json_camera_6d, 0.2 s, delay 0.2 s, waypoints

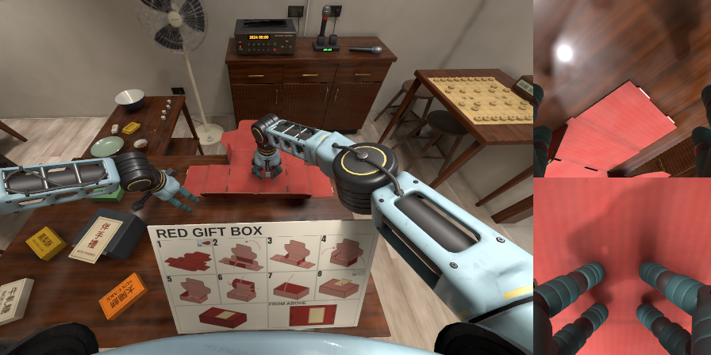R 0 -21 751, 0 50 87, -100 3 -2, 24, tips 19 -20 131, 19 20 131, -19 19 131, -19 -19 131. L -285 45 654, 0 26 97, -77 -62 17, 112, tips 19 66 131, 19 -66 131, -19 -66 131, -19 66 131. Base. Head 0 53. Camera 604, 0 -61 -79
{"right": {"position": [0.000, -0.021, 0.751], "rotation": [0.034, 0.865, -0.500, -0.999, 0.027, -0.021], "gripper": 0.024, "thumb": [0.019, -0.020, 0.131], "index": [0.019, 0.020, 0.131], "middle": [-0.019, 0.019, 0.131], "ring": [-0.019, -0.019, 0.131]}, "left": {"position": [-0.285, 0.045, 0.654], "rotation": [-0.640, 0.741, -0.201, -0.768, -0.618, 0.166], "gripper": 0.112, "thumb": [0.019, 0.066, 0.131], "index": [0.019, -0.066, 0.131], "middle": [-0.019, -0.066, 0.131], "ring": [-0.019, 0.066, 0.131]}, "base": [0.000, 0.000, 0.000], "head": [-0.001, 0.921]}

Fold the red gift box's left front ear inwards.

{"right": {"position": [0.000, -0.010, 0.764], "rotation": [0.029, 0.867, -0.498, -1.000, 0.023, -0.017], "gripper": 0.022, "thumb": [0.020, -0.018, 0.132], "index": [0.019, 0.021, 0.133], "middle": [-0.019, 0.020, 0.131], "ring": [-0.019, -0.020, 0.131]}, "left": {"position": [-0.264, 0.030, 0.669], "rotation": [-0.587, 0.781, -0.214, -0.810, -0.566, 0.156], "gripper": 0.112, "thumb": [0.019, 0.066, 0.131], "index": [0.019, -0.067, 0.132], "middle": [-0.019, -0.066, 0.131], "ring": [-0.019, 0.065, 0.132]}, "base": [0.000, 0.000, 0.000], "head": [-0.002, 0.921]}
